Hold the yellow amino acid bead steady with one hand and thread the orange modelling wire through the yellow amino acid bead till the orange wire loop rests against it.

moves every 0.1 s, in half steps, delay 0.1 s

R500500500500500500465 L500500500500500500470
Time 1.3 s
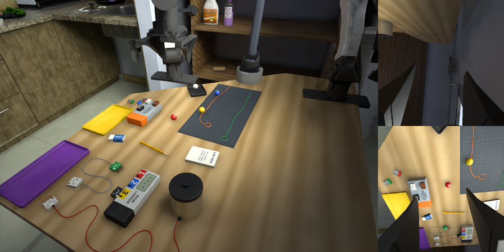C537 R488560415491600503597510476075 L594554349451542423581488442075

R509504504500502500500 L491504504504500499500
R522512511502504500500 L474510509513500496500
R541524520502506498500 L456516516524500493500
R558534528502508498500 L440522523533502490500
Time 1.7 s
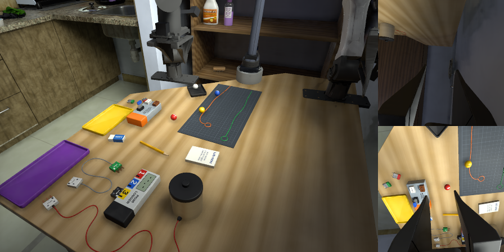C537 R491561416500600501593500463040 L591555350452546426581490442045

R567540534502510498500 L427528530537502487500
R570540536504512499500 L420532533540502485500
R572538539504512499500 L413538538538502483500
R573538541502510498500 L407544545532502482500
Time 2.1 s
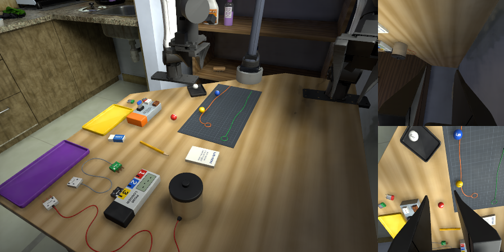C537 R503568422501600503590500457040 L577560355456566439580498440045

R575538542502508498500 L403548548529502479500
R575536542502508498500 L403550548527502479500
R573540543502510498500 L401550547526500481500
R567546544504510499500 L403548546526500481500
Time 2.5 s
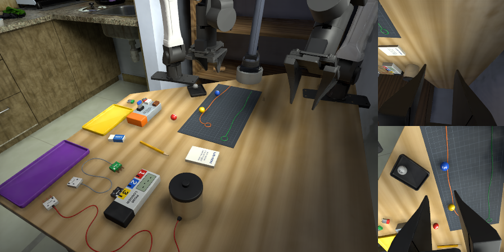C537 R517575430502600504588500452040 L559569364464581454579500438045

R550552536 L413542540522500482500
R529552520502504498500 L428536533517500485500
R513540507 L453526521512500490500
R504522501 L478514510
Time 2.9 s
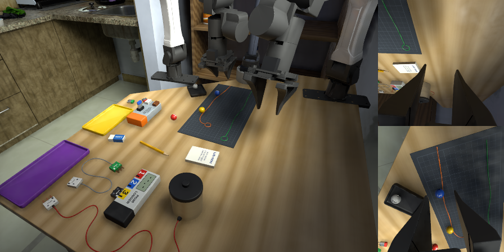C537 R525585435503600506586500449040 L543576370472589465579500438045

R502508500500502500500
L500502502500500498500
R500500500500502500492
R495504493500500500500
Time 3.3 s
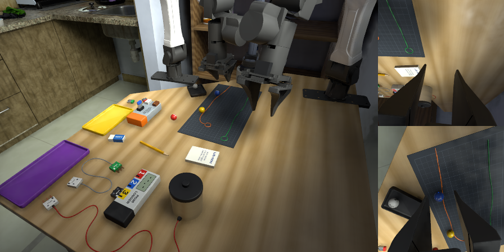C537 R526586435503600506585500448040 L541577371474590467579500438045

R489512484500496500500
R478522469502494500500
R468532457502492500500
R466538454500492500500
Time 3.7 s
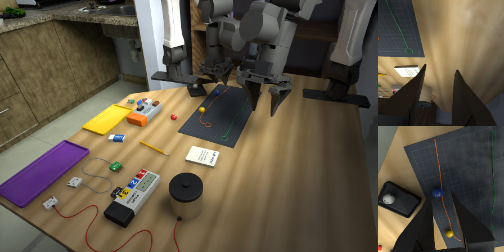C537 R523589431503600506586501450032 L541577371474590467578500438045

R473540460
R483538474500496498500
R494534489
R501528496500498500500
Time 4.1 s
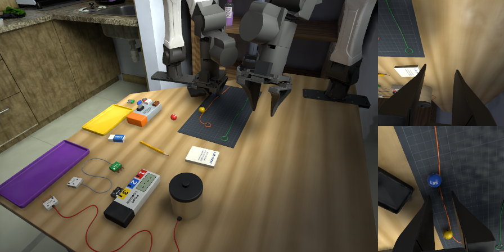C537 R518596425503600506588500453032 L541577371474590467578500438045

R502522498
R504514501
hold
R502508500
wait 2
R502510500
R502512500500500500468
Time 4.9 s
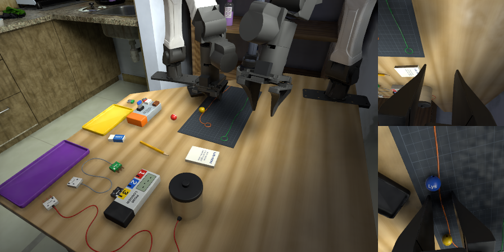C537 R519599425503600506588500453032 L541577371474590467578500438045

hold
hold
hold
hold
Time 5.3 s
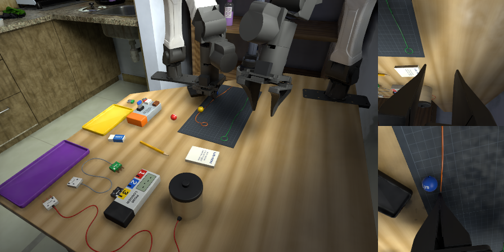C537 R518599425502600507589502453000 L541577371474590467578500438045

R511506494
R518500489
R526488483
R537474477
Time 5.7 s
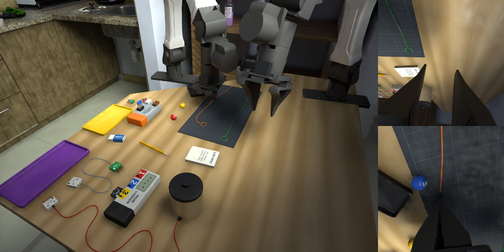C537 R518599425500600508589503454000 L541577371474590467578500438045

R533460480
R520452490
R509446496
R507440497
